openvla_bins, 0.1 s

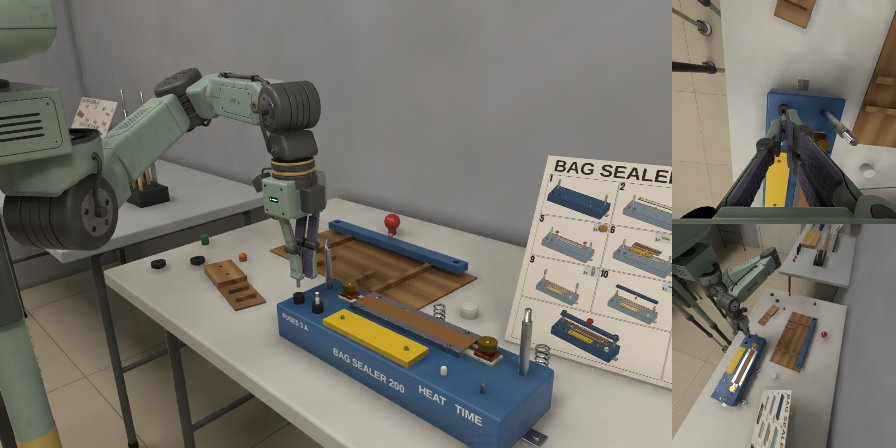R -55 67 834, 4 94 34, 66 -28 69, 4. Base. Camera 462, -4 -94 -33

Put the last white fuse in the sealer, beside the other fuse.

128 130 129 128 128 128 0 128 128 128
